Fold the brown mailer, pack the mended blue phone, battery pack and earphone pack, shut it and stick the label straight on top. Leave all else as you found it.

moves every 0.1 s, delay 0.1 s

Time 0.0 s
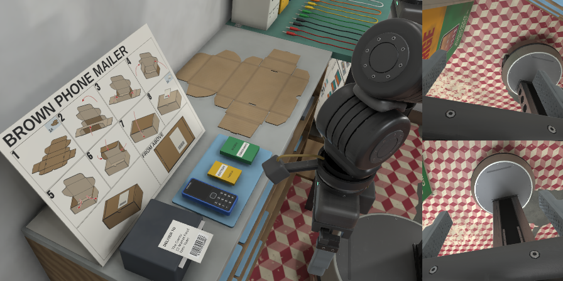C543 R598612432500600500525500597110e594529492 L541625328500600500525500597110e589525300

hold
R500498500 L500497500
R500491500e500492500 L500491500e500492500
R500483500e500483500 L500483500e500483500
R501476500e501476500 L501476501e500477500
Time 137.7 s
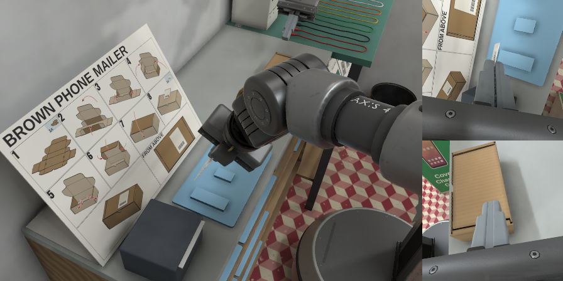C543 R555641501463557427411500545000e637580574 L504632377472585544580546461000e557555295

L518497553495501494500
L519498552496501495500
L522499552498501496500
L523501550500501498500
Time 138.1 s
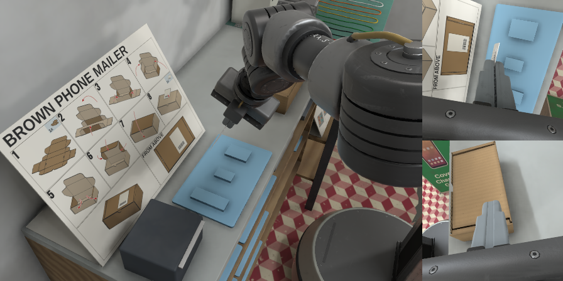C543 R555641501463557427411500545000e637580574 L511631399479590539582538458000e540552312

L524501550502501500500e473498544
L524502551503501501500
L524502551503501501500
L525503550503501500500
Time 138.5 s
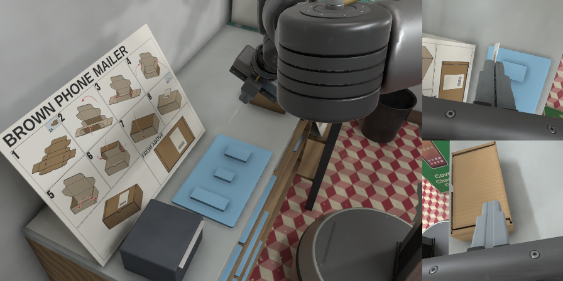C543 R555641501463557427411500545000e637580574 L521632420479589541582539458000e529551331

L525503550503501500500
L525503550503501501500e485502558
L525503551503500501500e489502562
L525502551503500501500e493503562
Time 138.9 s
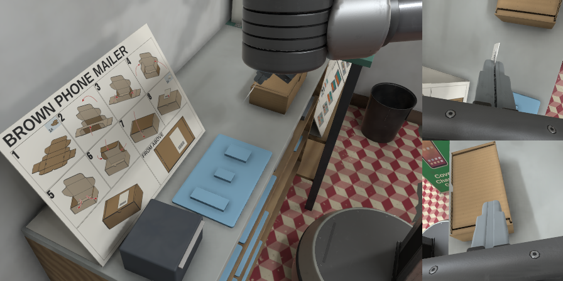C543 R555641501463557427411500545000e637580574 L531633440479587545581541458000e521553353

L525502551503501501500e498504561
L525503550503501502500e501503562
L526505549503500502500
L526504549503500503500
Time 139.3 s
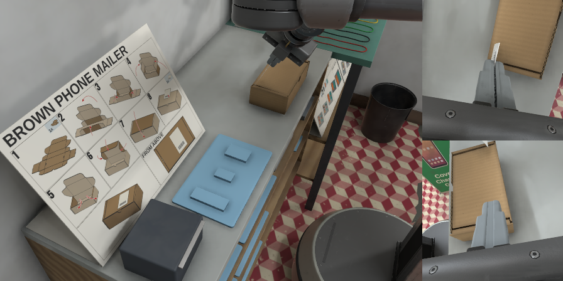C543 R555641501463557427411500545000e637581574 L541635461478585548580544460000e520554378

L525506547503500503500
L523506542502500504500
L519506534502500504500e516504545
L511509520
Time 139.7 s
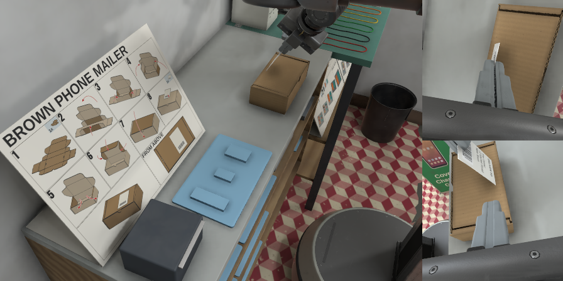C543 R555641501463557427411500545000e637580574 L551637479474582551578549461000e525558402

L504514507
L505517497499500499500
L509517493499500497500
L512517493498500495500
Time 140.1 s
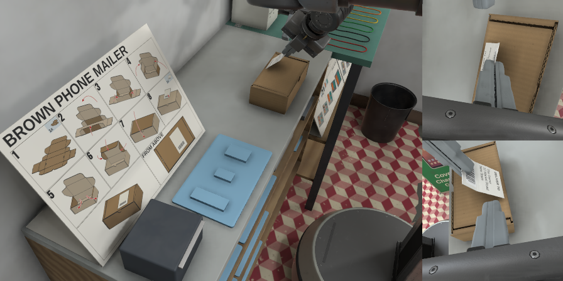C543 R555641501463557427411500545000e637580574 L554643482474582551578549461000e527561409

R500501499 L511518494497500495500
R495508489 L508519496497500494500
R490516479e482511489 L506519497497500493500
R487521473e479514486 L503513498498500494500
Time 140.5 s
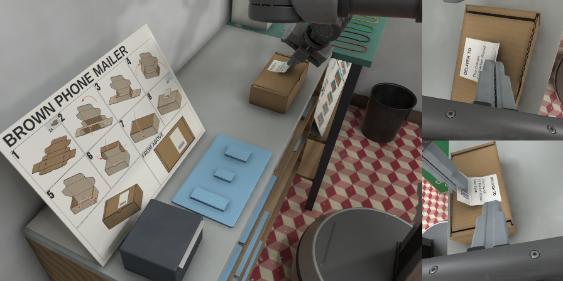C543 R554643498463557427411500545000e635581573 L558650480480586548582541460000e528568408

R487521474
R491521482
R496519492
R499513497
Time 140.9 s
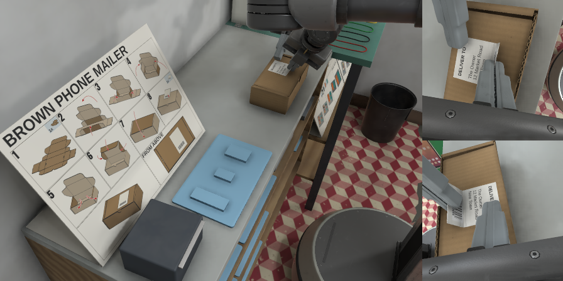C543 R549652490464557426411500545000e628587567 L558652480484587547583538459000e528570406

hold
L500501499
hold
hold
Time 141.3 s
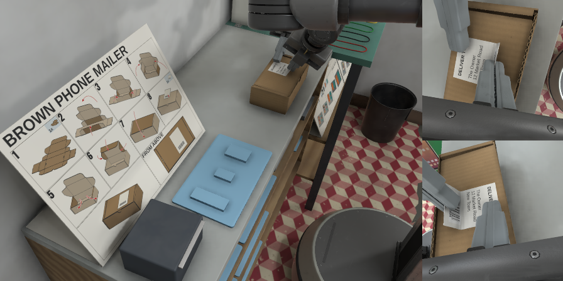C543 R548652489463556426411500545000e627589566 L558652480483587547583538459000e528570406

L500501499499500500514
hold
hold
hold
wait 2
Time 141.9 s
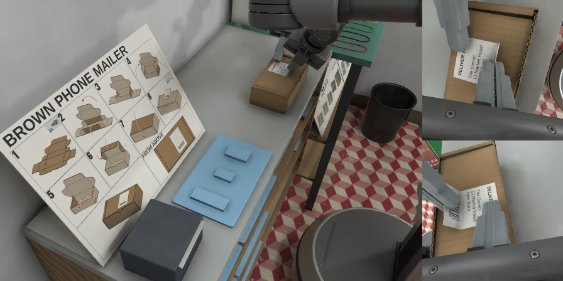C543 R548652489463556426411500545000e627589566 L558652480483587547583538459000e528570406

hold
hold
hold
hold
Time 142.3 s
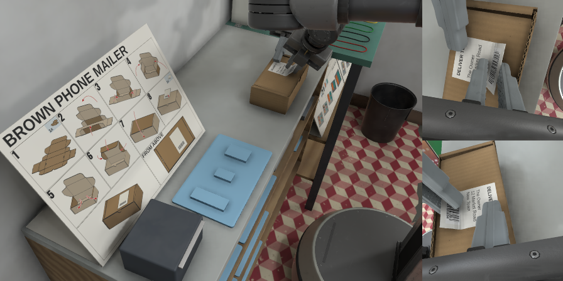C543 R548652489463556426411500545000e627589566 L559652480483587546583538459014e528570406

L499500501497500498500
L497500502491499494500
L496500503487498492504
L496499502485497491500
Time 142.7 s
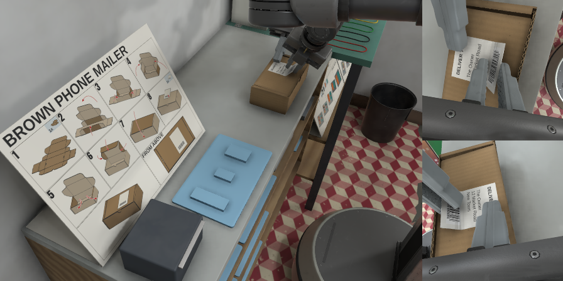C543 R548652489463556426411500545000e627589566 L558652480486590542584533457014e528568408

L498501502484497491509
L499503501484499491500e511490523
L500504500484500491505
L500504500485500491500
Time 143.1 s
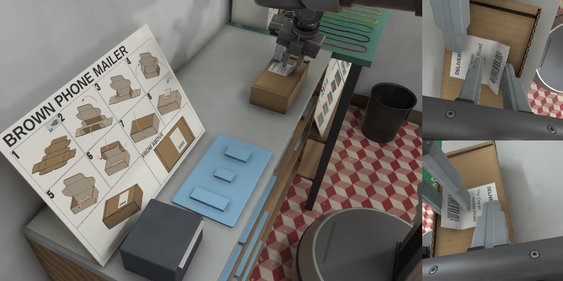C543 R548652489463556426411500545000e627589566 L558653480497598521589513455023e531564416

L501505500485500491506
L501505499484500492500e519496528
L504504498487499494503e517495524
L510502495e507496510
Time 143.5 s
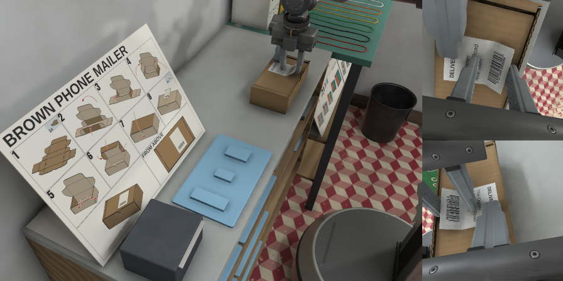C543 R548652489463556426411500545000e627589566 L558654480509600499589491455034e538562426

L516503492498500498504e500498499
L519504489e498499498
L520504489500501499503e498503496
L521504489e498506497
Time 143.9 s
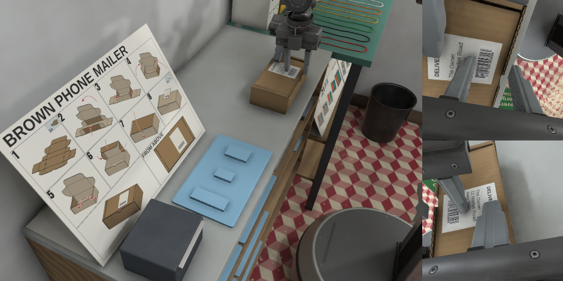C543 R548652489463556426411500545000e627589566 L563654478511599494589487456043e539560429

L517504492
hold
L504503498
hold
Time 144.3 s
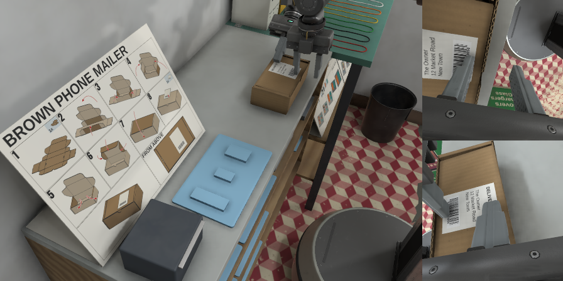C543 R549652489463556426411500545000e627589566 L569654475510599494589488456045e539561428

hold
R509489512504500498510 L501485489501500500520e492484491
R516473523506500496535 L498468477503500502531e484465479
R519464529509500496500 L486462466504499503500e475460464
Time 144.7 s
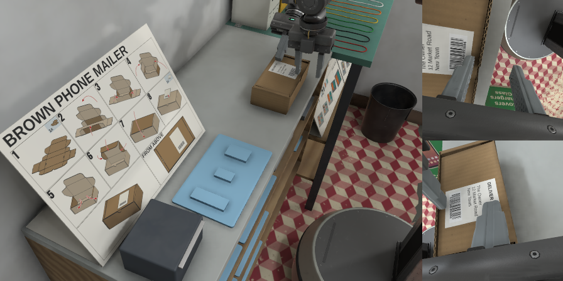C543 R551650492463558428411500545000e628588567 L569651472510599495589489455053e538559427

R524471527511500494540 L477468459504499502527
R525476527513500494540 L470473455505500501500
R524478527513500493540 L468475455505500501511
R524477528513500493540 L468474456504500501500
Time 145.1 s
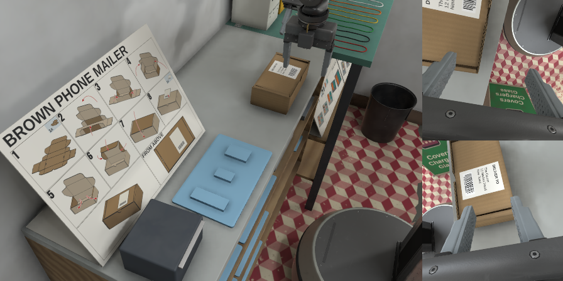C543 R560638503468571438411499545052e635574575 L560638456507600502589495455094e528546410

R525477528513499493540 L469474457504500501511
R525477528513499493536 L470474457504500501500e491479436
R523479525512500494500 L473476459504500501500
R515486516508500496500 L482485473502500501500
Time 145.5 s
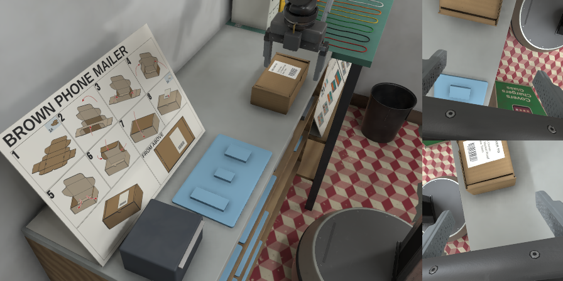C543 R569629514475584451411500545109e639562578 L547627438505600508589499455109e521538383

hold
R501500503
hold
hold
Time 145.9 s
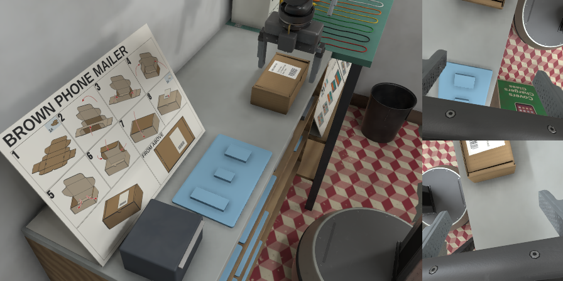C543 R572627517477586455411499545110e640557579 L544625433504599509589500455109e521536373

hold
hold
R500499498 L500500498
L500500499
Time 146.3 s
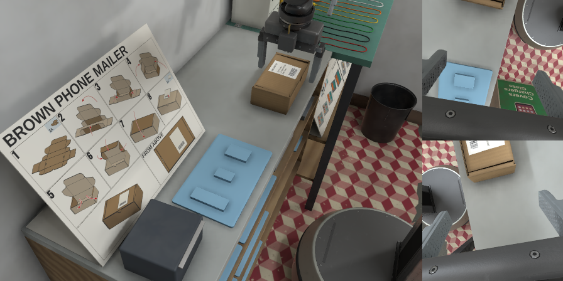C543 R572627517477587455411499545110e640557579 L544625433504599509589500455109e521536373

R500500500
Re500497500
hold
L500500499
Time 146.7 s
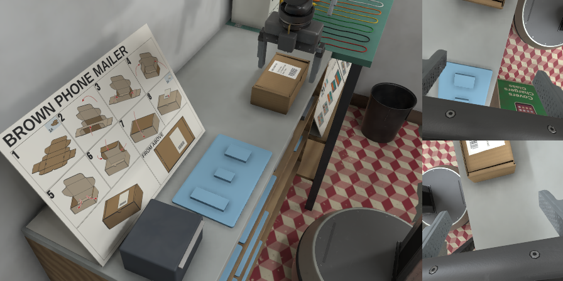C543 R572627517477587455411500545110e640557579 L544625433504599509589500455109e521536373

hold
hold
hold
hold
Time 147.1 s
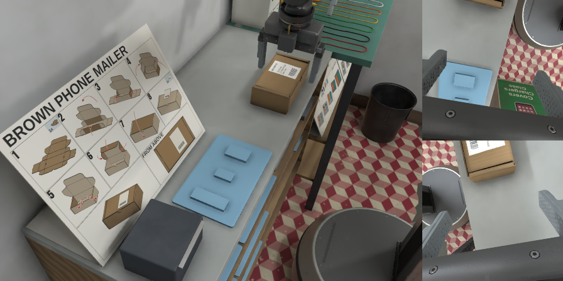C543 R572627517477587455411500545110e640556579 L544625433504599509589500455109e521536373

hold
hold
hold
hold
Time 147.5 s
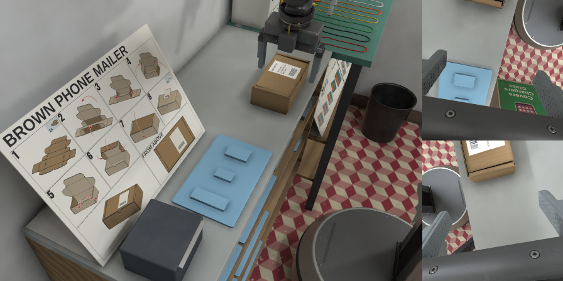C543 R572627517477587455411500545110e640556579 L544625433504599509589500455109e521536373

done
